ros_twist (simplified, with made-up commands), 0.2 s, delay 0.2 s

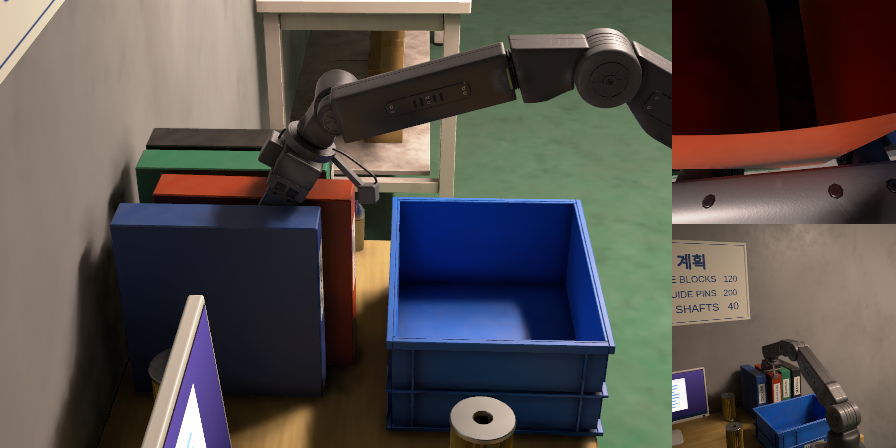R 651 199 245, 47 16 -87, -31 95 1, 59. Camera 39 1328 1004, 35 -77 -53, -91 -41 -2

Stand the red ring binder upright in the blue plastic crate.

twist: {linear: {x: 0.000, y: 0.000, z: 0.000}, angular: {x: 0.00, y: 0.00, z: 0.00}}
gripper: {position: 0.059}
